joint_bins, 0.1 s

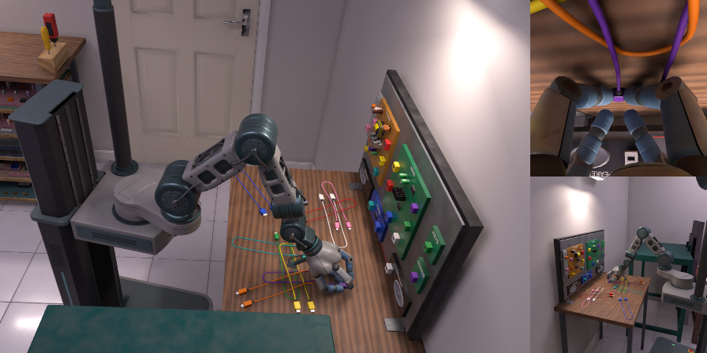R joints 22 -26 38 125 2 -25 -42, 701 -39 24, 68 2 -73, 50 72 48, 25, tips 0 -21 155, 21 0 155, 0 22 157, -23 0 157. Torso joints 580. Base. Camera 528 -918 1068, -9 78 -62, 98 18 9

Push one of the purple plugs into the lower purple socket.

128 128 128 128 128 128 128 38 128 128 128 126 128 127 128 124 126 132 128 126 128 128 128 128
